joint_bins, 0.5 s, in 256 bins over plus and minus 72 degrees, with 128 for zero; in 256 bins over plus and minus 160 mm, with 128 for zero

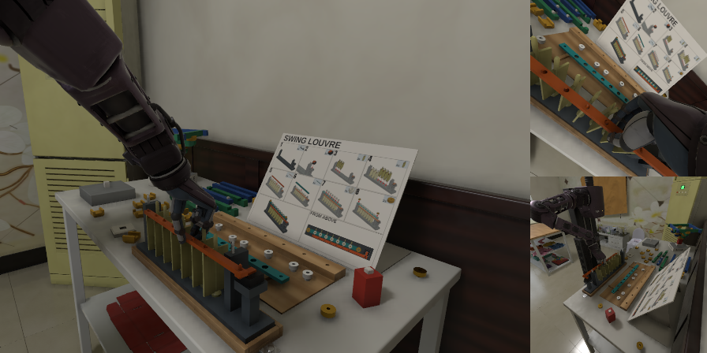R joints 59 81 -98 120 33 -44 67, 371 -310 903, -15 1 -99, 99 -2 -15, 9, tips 12 28 104, 20 49 106, 5 50 105, -9 36 47, -18 36 42. Torso joints 769. Base. Camera 107 -790 1143, 66 71 -23, 74 -68 2

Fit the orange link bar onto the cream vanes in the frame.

128 128 128 128 128 128 128 68 126 107 134 130 143 131 129 142 132 128 128 128 128 128 129 128 128 128 128
